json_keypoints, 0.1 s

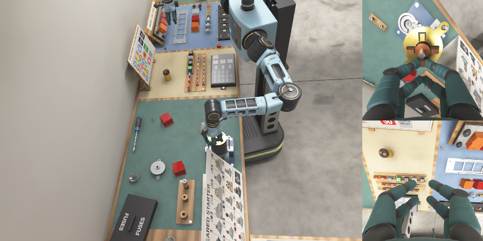R 400 -345 1082, 0 0 -100, -21 -98 0, 22, tips 19 -19 131, 19 19 131, -19 16 131, -19 -16 131. L 385 493 984, 10 0 -99, -45 89 -4, 2, tips 19 9 131, 19 -9 130, -19 -5 130, -19 5 130. Base. Camera 487 1196 2124, 1 -60 -80, -97 19 -16
{"right": {"points": [399.6, -345.1, 1201.9, 404.4, -324.5, 1082.0, 395.8, -365.5, 1081.9], "thumb": [18.6, -19.0, 130.8], "index": [18.6, 19.0, 130.7], "middle": [-18.6, 15.7, 131.0], "ring": [-18.6, -15.8, 130.6]}, "left": {"points": [372.8, 492.6, 1103.7, 380.1, 502.8, 983.8, 389.9, 483.3, 984.8], "thumb": [18.9, 8.8, 131.3], "index": [18.6, -9.2, 130.2], "middle": [-18.6, -5.1, 129.9], "ring": [-18.6, 5.4, 129.8]}, "base": [0.0, 0.0, 0.000]}

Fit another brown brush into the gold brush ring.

{"right": {"points": [399.7, -345.3, 1201.9, 404.5, -324.5, 1081.9, 395.8, -365.6, 1081.8], "thumb": [18.6, -19.2, 130.9], "index": [18.6, 19.3, 130.8], "middle": [-18.6, 15.5, 131.1], "ring": [-18.6, -15.8, 130.8]}, "left": {"points": [372.9, 491.8, 1106.9, 380.7, 501.3, 987.2, 389.7, 483.5, 988.0], "thumb": [18.8, -7.1, 124.2], "index": [18.6, 12.8, 118.9], "middle": [-18.6, 13.8, 118.7], "ring": [-18.6, -13.4, 118.7]}, "base": [0.0, -0.1, 0.000]}
